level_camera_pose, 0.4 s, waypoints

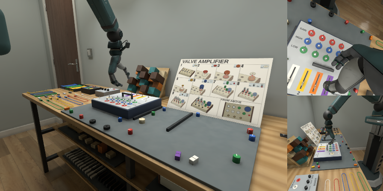R -106 110 810, 53 80 30, -70 60 -39, 44, tips 15 17 124, 21 76 125, 4 76 125. Base. Camera 266, 0 23 97, 100 1 0
R474528452553580530430560461044t500500500i500500500m500500500 B500500500

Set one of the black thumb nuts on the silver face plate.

R484527447555580526428560466044m500499500 B502500536
